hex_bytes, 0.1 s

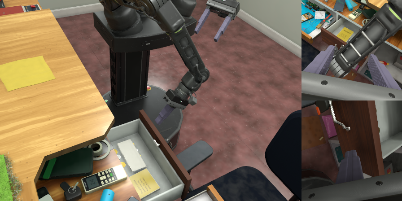R 97 862 795, -54 79 -29, -69 -61 -38, 0. L 245 508 916, -47 62 -63, -80 0 59, 70. Camera 1578, 5 68 73, 100 -7 0

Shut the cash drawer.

80580580A800800800FFF8008008008008008005D1
